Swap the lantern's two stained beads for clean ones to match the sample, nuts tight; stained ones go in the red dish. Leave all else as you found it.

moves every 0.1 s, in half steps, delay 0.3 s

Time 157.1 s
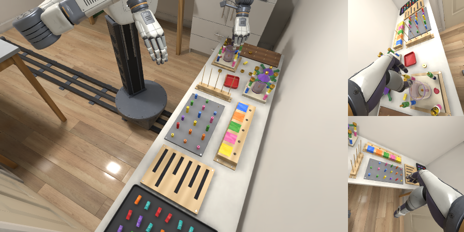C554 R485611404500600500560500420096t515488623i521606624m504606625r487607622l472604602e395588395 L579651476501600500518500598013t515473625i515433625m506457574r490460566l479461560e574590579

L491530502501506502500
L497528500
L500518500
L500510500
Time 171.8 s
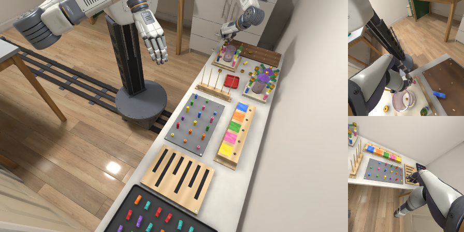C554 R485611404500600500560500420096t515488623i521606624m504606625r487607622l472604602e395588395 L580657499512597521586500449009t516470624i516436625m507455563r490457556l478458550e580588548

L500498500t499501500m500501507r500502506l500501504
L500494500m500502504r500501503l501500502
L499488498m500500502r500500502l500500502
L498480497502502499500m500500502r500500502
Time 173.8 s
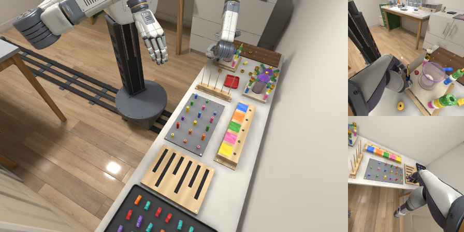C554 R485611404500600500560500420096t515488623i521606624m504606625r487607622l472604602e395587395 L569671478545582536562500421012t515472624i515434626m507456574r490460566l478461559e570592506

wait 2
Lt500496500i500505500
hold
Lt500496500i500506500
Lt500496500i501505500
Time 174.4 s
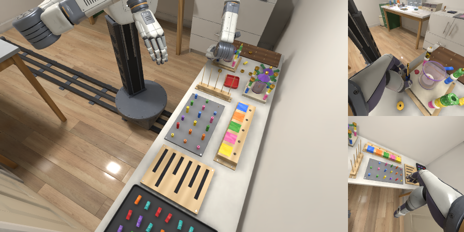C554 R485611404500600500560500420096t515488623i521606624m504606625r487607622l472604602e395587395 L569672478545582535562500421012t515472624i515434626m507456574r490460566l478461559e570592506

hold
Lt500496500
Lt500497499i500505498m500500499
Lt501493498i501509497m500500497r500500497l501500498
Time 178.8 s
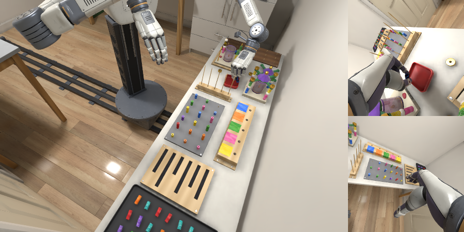C554 R485611404500600500560500420096t515488623i521606624m504606625r487607622l472604602e395588395 L585670435513598484577500563002t516467624i516442626m506456566r490458558l479459553e578594528

L497524502493500495500
L498526504493500495500
L497524505
L495518507
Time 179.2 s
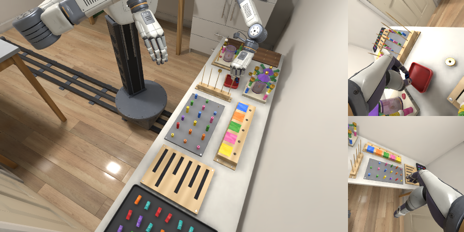C554 R485611404500600500560500420096t515488623i521606624m504606625r487607622l472604602e395588395 L584672435515597482578500563002t516467624i516442626m507456567r490458559l478460554e578596529

L494514505499500498500m500500501r500501501
L495512507
L495512507
L495510507
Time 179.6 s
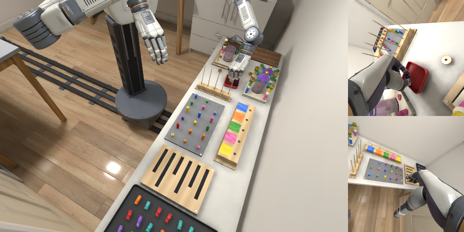C554 R485611404500600500560500420096t515488623i521606624m504606625r487607622l472604602e395588395 L584676436517596480577500563002t516467624i516442626m507456567r490458559l478460554e578598531

hold
L498504501
L500502500
hold
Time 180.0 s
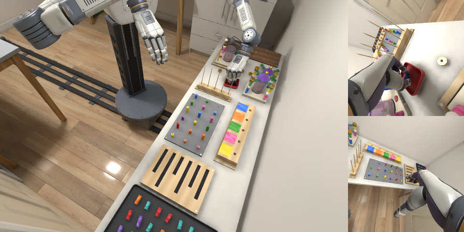C554 R485611404500600500560500420096t515488623i521606624m504606625r487607622l472604602e395588395 L583679437517596479577500563002t516466624i516442626m507456568r490459560l478460554e578599532

Lt500496499i501505498
hold
Lr500499500
Lt500498500i500502500
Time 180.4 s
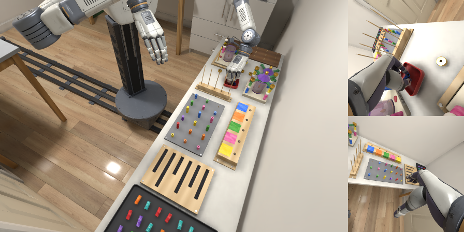C554 R485611404500600500560500420096t515488623i521606624m504606625r487607622l472604602e395588395 L583679437517596479577500563002t516466624i516442626m507456568r490459560l478460554e578599532

Lt500499500i500500501r500501500
Lt500502500i500497500r500501500
Lt500504500i499496500
Lt500511500i499487499m500500502r500500502l500500501
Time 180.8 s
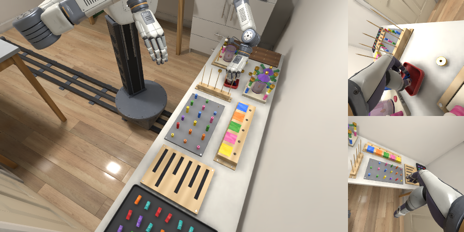C554 R485611404500600500560500420096t515488623i521606624m504606625r487607622l472604602e395588395 L583679437517596479577500563003t515467624i516442626m507456568r490458560l478460554e578599532

Lt500515500i499478499m500501503l501501502
Lt500511500i500478498m500501504l501501504
Lt500506500i500491500m499501503r500500502
Li500501501m499500503r500500502
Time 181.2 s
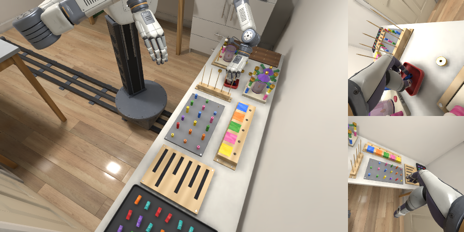C554 R485611404500600500560500420096t515488623i521606624m504606625r487607622l472604602e395588395 L583679437517596479577500563014t515474624i515434625m507456569r490459561l478460555e578599532

Lr500500502l500500502
L500498500i500503500r500500502
L500494500r500500502
L500488500i500501500e502488499
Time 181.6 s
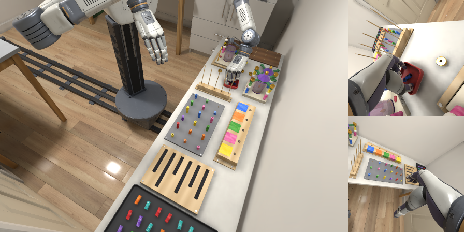C554 R485611404500600500560500420096t515488623i521606624m504606625r487607622l472604602e395588395 L583679437517596479577500563029t515483624i515421625m506457573r490459564l479461558e578599532

L500478500m500500501e502484503
L500468500e502476506
L500462500
L501454502501496502500
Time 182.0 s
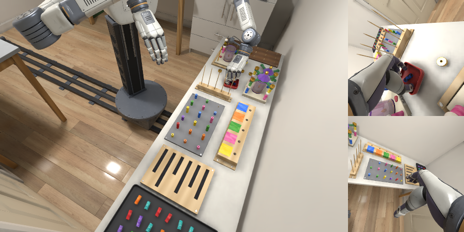C554 R485612404500600500560500420096t515488623i521606624m504606625r487607622l472604602e395588395 L583677437517596479577500563028t515483624i515423625m506457574r490459566l478461560e578597532

L499448506501494502500
L503436510501486502500
L506426521501476502500e504446540
L510422533502460503500
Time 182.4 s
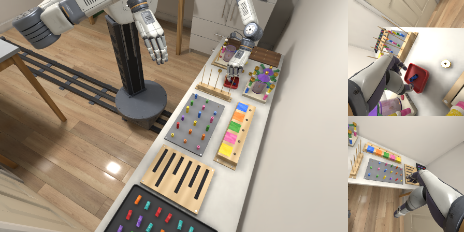C554 R485611404500600500560500420096t515488623i521606624m504606625r487607622l472604602e395587395 L583669437517596480576500565028t515483624i515423625m506457574r490459566l478461560e579591535

L514424545504442505500
L518434552502432506500e490426566
L517448555502428506500e484424558
L516462553503430508500e483438549
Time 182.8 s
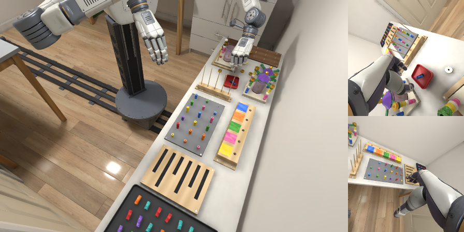C554 R485612404500600500560500420096t515488623i521606624m504606625r487607622l472604602e395588395 L584653443520597485560500580028t515483624i515423626m506457574r490459566l478461560e579579546

L518472552502430509500e488472553
L518480552501430507500e495506555
L520484555501426507500e499530557
L524488563499418508500e500550556
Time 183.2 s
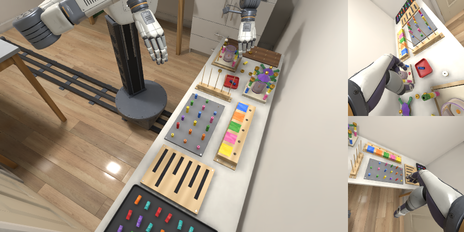C554 R485612404500600500560500420096t515488623i521606624m504606625r487607622l472604602e395588395 L588643455520598497514500599028t515483624i515423626m506457574r490459566l478461560e576567558

L527496570496408508500e499560551
L529504573495404507500e498548540
L529510573495404507500e497526525
L529520576495404507500e497514512
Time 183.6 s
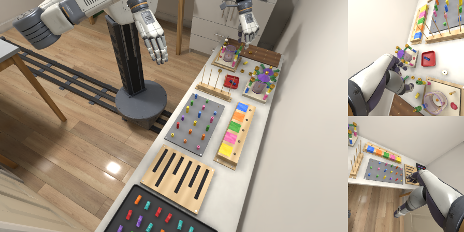C554 R485611404500600500560500420096t515488623i521606624m504606625r487607622l472604602e395588395 L592640468513599506459500591028t515483624i515423626m506457574r490459566l478461560e576576570

L526532576494404505500e499510508
L526546576492406503500e501512502
L524558573492412503500e502510493
L520570565494420502500e505522491
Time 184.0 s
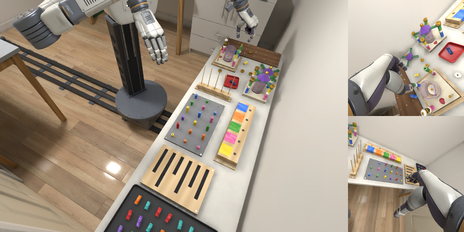C554 R485612404500600500560500420096t515488623i521606624m504606625r487607622l472604602e395588395 L597643484504600507410500544028t515483624i515423626m506457574r490459566l478461560e575581575

L518576552496432501500e507528487
L514582540497448500500e508524481
L509578528499464498500e508520478
L504566518499478498500e506512475
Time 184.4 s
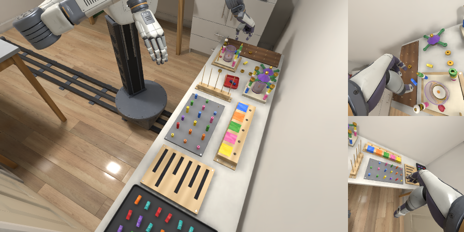C554 R485611404500600500560500420096t515488623i521606624m504606625r487607622l472604602e395587395 L602655498500600502401500485028t515483624i515423626m506457574r490459566l478461560e576585574

L503550510500488500500
L502528503500494500500
L500514503
hold
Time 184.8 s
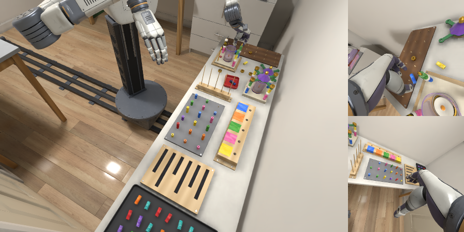C554 R485612404500600500560500420096t515488623i521606624m504606625r487607622l472604602e395588395 L604671503500600500408500462028t515483624i515423626m506457574r490459566l478461560e577588569

hold
hold
L502506499
L502512499
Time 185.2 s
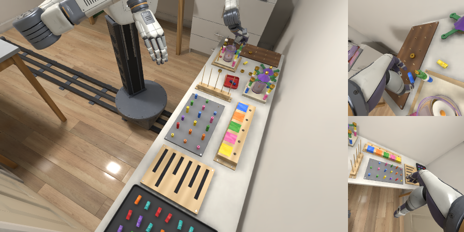C554 R485611404500600500560500420096t515488623i521606624m504606625r487607622l472604602e395588395 L604673504500600500408500460028t515483624i515423626m506457574r490459566l478461560e577589568

L502516499
L502516499
L500514500
L500510500
L500506500
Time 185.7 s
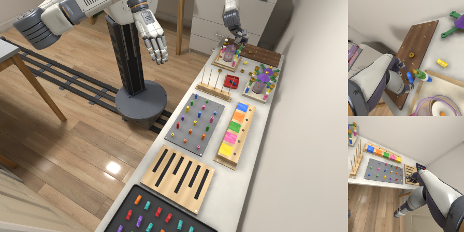C554 R485611404500600500560500420096t515488623i521606624m504606625r487607622l472604602e395588395 L604676504500600500408500460028t515483624i515423626m506457574r490459566l478461560e578590567

hold
hold
hold
Lt500495500i500505500
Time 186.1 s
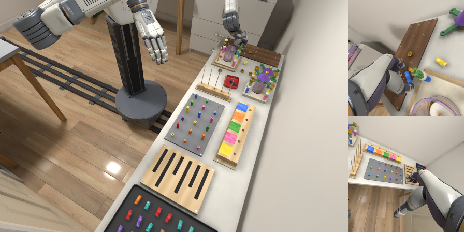C554 R485611404500600500560500420096t515488623i521606624m504606625r487607622l472604602e395588395 L604678504500600500408500460028t515483624i515423626m506457574r490459566l478461560e578590567

hold
Lt500495500i500505500
Lt500496500i500505500
Lt500496500i500505500
Lt500496500
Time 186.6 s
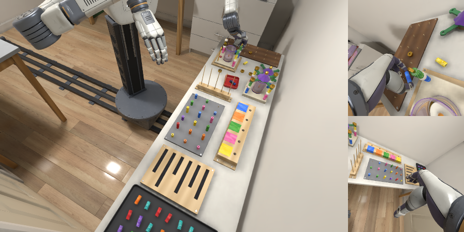C554 R485611404500600500560500420096t515488623i521606624m504606625r487607622l472604602e395588395 L604678504500600500408500460021t515479624i515427626m506457574r490459566l478461560e578590567

Lt500496499i500504499m500500499
Lt500492498i501509498m500500497r500500497l501500497
L500498500
L500494500t501491498i501509498m500500497r500500497
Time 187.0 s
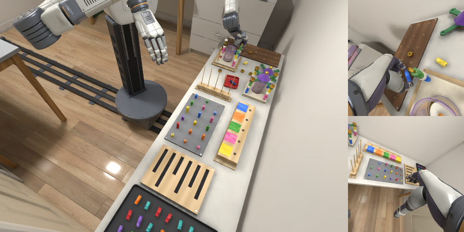C554 R485611404500600500560500420096t515488623i521606624m504606625r487607622l472604602e395588395 L604678504500600500408500460019t515477625i515429626m506457574r490459566l478461560e578590567

L500486500m500500497r500500497l501499497
L500474500m500500497
L501470502501508502500m500500497r500500497
L504470505504524502500m500500497r500500497l500500498
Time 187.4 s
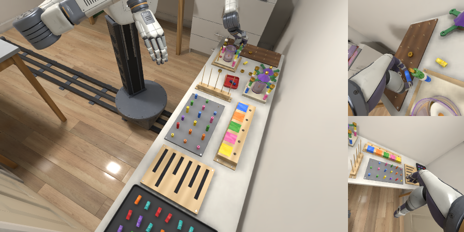C554 R485611404500600500560500420096t515488623i521606624m504606625r487607622l472604602e395588395 L604676504500600500408500460017t515476624i515431625m506457570r490460562l479461556e578590567

L508478507510544503500
L510490510515566503500m500500497r500499497l500500498
L514500512520580500500
L514506515520588497500
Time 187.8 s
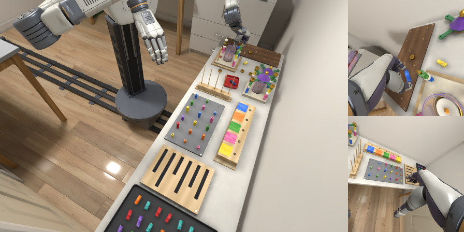C554 R485611404500600500560500420096t515488623i521606624m504606625r487607622l472604602e395588395 L605670504499600504403500476017t515476624i515431625m506457567r490460559l479460553e576589573

L512512516519588495500m500499498r499499499l500499499
L510520515517578492500
L507524512512560493500
L505526506506538495500
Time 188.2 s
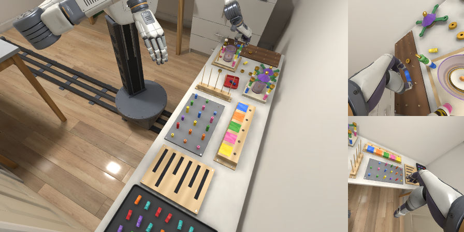C554 R485611404500600500560500420096t515488623i521606624m504606625r487607622l472604602e395588395 L608671508506598517407500536017t515476624i515431625m506457564r490459557l479460552e571591585

L502524503503518498500m500499500r500499499l500499499
L501520502502506499500
L500512500
L500506500
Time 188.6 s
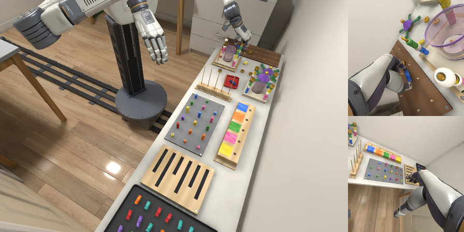C554 R485611404500600500560500420096t515488623i521606624m504606625r487607622l472604602e395588395 L609676510516597520422500562017t515476624i515431625m506456563r490458556l478459551e569592589

hold
L500502500
hold
hold
Lt500496499i500504499
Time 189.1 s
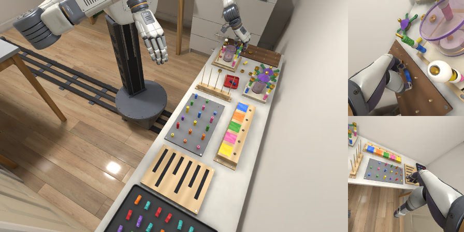C554 R485611404500600500560500420096t515488623i521606624m504606625r487607622l472604602e395588395 L609678510516597520422500563018t515476624i515431625m506455563r490457556l478458551e569592588

Lt501500500i500501500
Lt500502500i500498500
Lt500504500i500496500
Lt500506500i500493500m500501503r500501502l500501501
Lt500507500i500493500m500501507r500502506l501502505
Lt500506500i500493500m500502507r500501504l500501504
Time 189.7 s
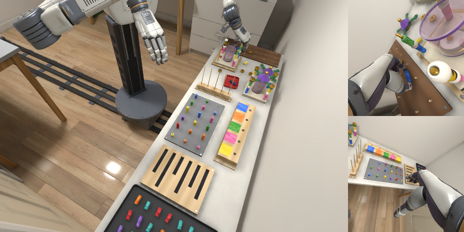C554 R485611404500600500560500420096t515488623i521606624m504606625r487607622l472604602e395588395 L609678510516597520422500563021t515478624i515429625m506455563r490457556l478458551e569592588

Lt500505500m500500506r500501503l501502504
L500498500m500500504r500501505l501501504
L500496500m500500503l501501504
L500486500t500497500i500502500m500500502r500500504
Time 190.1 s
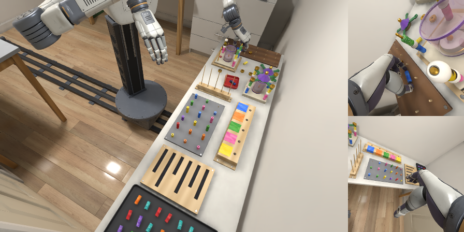C554 R485611404500600500560500420096t515488623i521606624m504606625r487607622l472604602e395588395 L609678510516597520422500563030t515485624i515422625m506457571r490459560l478460555e569592588

L500476500t501491500i501507500m500500499r500499500l500499500
L500470500502506499500t500497500i500502500m500500501r500500501l500500501
L500468500503514498500t500496500i500504500m500500501
L498474501505530493500t500503500i500498500
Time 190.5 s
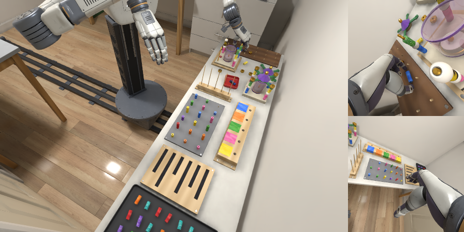C554 R485611404500600500560500420096t515488623i521606624m504606625r487607622l472604602e395588395 L609675510516597520422500563028t515483624i515423625m506456573r490460565l479461559e569592590

L497488502507552489500
L494500502509570485500t500502500
L494506505511584481500
L495508504508580481500
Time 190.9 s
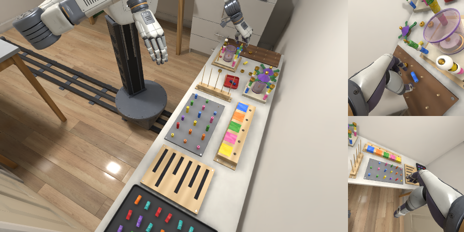C554 R485611404500600500560500420096t515488623i521606624m504606625r487607622l472604602e395588395 L609670510525595519438500578027t515483624i515424625m506457574r490460566l479461560e565592595

L497508505503564485500
L498506504500554487500e491490515
L498506504500550487500
L499504506499542488500
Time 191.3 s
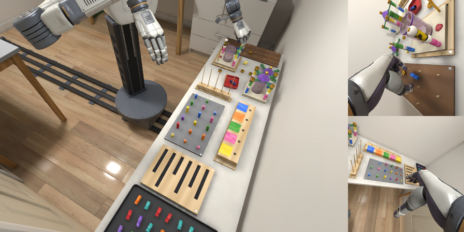C554 R485611404500600500560500420096t515488623i521606624m504606625r487607622l472604602e395588395 L609671510543590506487500599028t515483624i515423625m506456574r490460566l479461560e561593601

L499504506498536491500
L500504503498532491500
L500504503498530491500
L500504503498530491500
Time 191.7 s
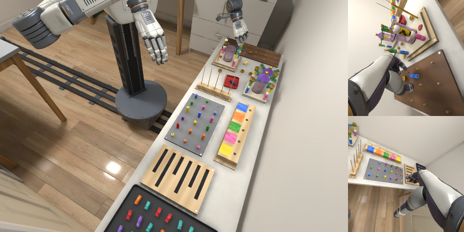C554 R485612404500600500560500420096t515488623i521606624m504606625r487607622l472604602e395587395 L609672510550586491518500598028t515483624i515423625m506456574r490460566l479461560e559591603

Re498500501 L500504503498532491500e503500498
L500506503497536492500
L500508503495542491500
L501504502493540491500
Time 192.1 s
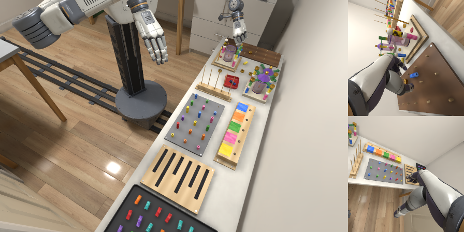C554 R485611404500600500560500420096t515488623i521606624m504606625r487607622l472604602e395587395 L609673511552583479539500592028t515483624i515423625m506456574r490460566l479461560e559591603

L501502502495528494500
L500502500498516497500
hold
hold
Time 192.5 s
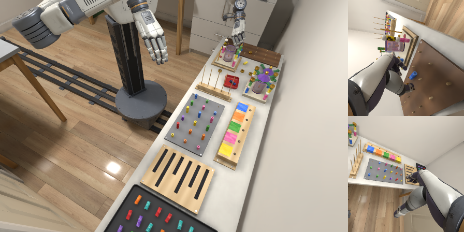C554 R485611404500600500560500420096t515488623i521606624m504606625r487607622l472604602e395587395 L609674511549579463561500579028t515483624i515423625m506456574r490460566l479461560e560592602

hold
L500506500t500496500i500503500
L500512500t500495500i500510500
L500516500i500506500
L502516499t500496500i500504500
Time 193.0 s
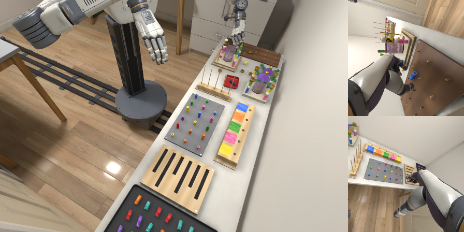C554 R485611404500600500560500420096t515488623i521606624m504606625r487607622l472604602e395587395 L609674510548579461563500578028t515483624i515423625m506456574r490460566l479461560e561592601

L503514500t500497500i500503500
L500510500t500497500
Lt500499500i499500500
L500502500500502500500t500496499i500504499m500500499r500500499l500500499
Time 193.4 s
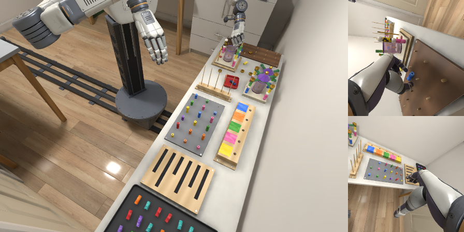C554 R485611404500600500560500420096t515488623i521606624m504606625r487607622l472604602e395587395 L609677510548579461563500578019t515478624i515430625m506457574r490460566l479461560e562592599

L500502500t500493499i500507499m500500497r500500497l501500497
Lt501493499i501508499
Lm500500497r500500497l501499497
Lt500499500i500501500m500500497r500500497l501500497
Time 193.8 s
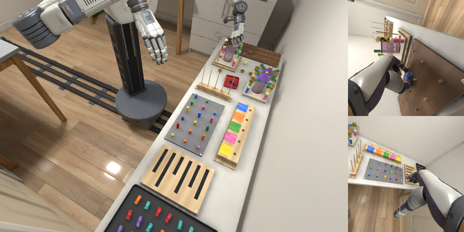C554 R485611404500600500560500420096t515488623i521606624m504606625r487607622l472604602e395587395 L609678510548579461564500577015t515475624i515433625m506457574r490460565l478461559e563592599

Li500499500m500500497l500499498
Lr500499498
Li500498500
L501502502i499498501r500499500
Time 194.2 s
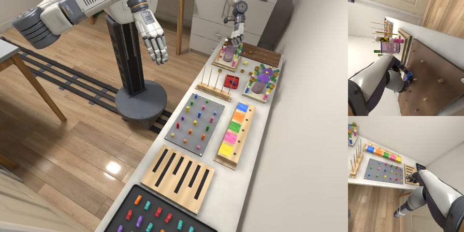C554 R485611404500600500560500420096t515488623i521606624m504606625r487607622l472604602e395587395 L609678510548579461564500577007t515469623i516439624m506457569r490460561l479461555e563592599

Lt500502501i499497501m500500501r500500501l500500501
Lm500500502r500500502l500500502
Lr500500502
Li500498500m500500502r500500502
Lm500500502l500500501
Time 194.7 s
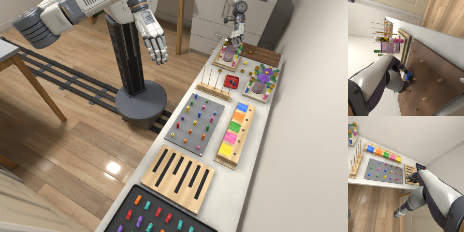C554 R485611404500600500560500420096t515488623i521606624m504606625r487607622l472604602e395587395 L609678511548579461564500577009t515470624i515436625m506457569r490459562l479460556e563592599

Lt501497499i501505499
Lt501492498i501510498m500499498r500500498l500500499
L500500500i501510498m500500497r500500497l501499498
L500496500m500500497
L500486500m500500497r500500497l501499498
L500472500t500499500i500501500m500500497l500500498
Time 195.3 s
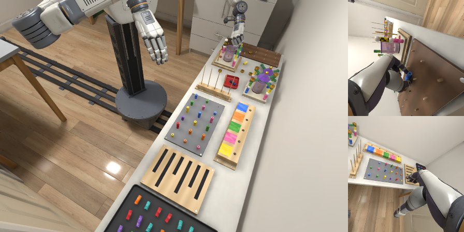C554 R485611404500600500560500420096t515488623i521606624m504606625r487607622l472604602e395587395 L609678510548579461564500577003t515467623i516441624m506456570r490459562l478460556e563592599

L499458498501502502500i500499500m500499498r500499498
L498448497502506503500i500500501m500499500r499499500
L493438491506516508500i500501500m500500501l500500501
L489428486513530513500r500500501
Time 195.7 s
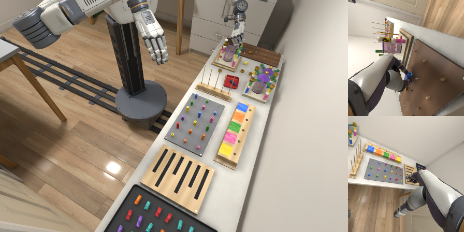C554 R485611404500600500560500420096t515488623i521606624m504606625r487607622l472604602e395587395 L609674511547579461564500577003t515467623i516441624m507456566r490459559l479459554e561592601

L482428481521542517500t500498500i500503499m500500501
L476434473529554521500t500497499i500504499
L473442468536562520500t501496499m500500499r500499499l501500499e558494412
L470454465539566518500t501495499i501505499e560492395
